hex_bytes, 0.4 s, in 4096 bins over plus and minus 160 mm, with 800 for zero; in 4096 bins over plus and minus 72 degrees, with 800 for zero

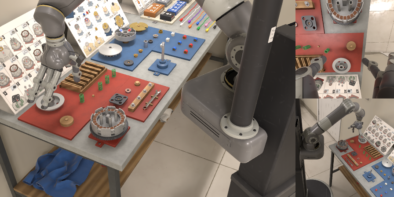R -290 715 986, 0 100 0, -51 0 -86, 109, tips 0 -68 176, 30 124 157, 0 64 178, -30 125 157. Base. Camera 862, 0 61 79, 100 -1 0

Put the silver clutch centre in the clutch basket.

7307EA8577F78068185AA8008277FF80080F7F28007F47FD8008157E0800800800
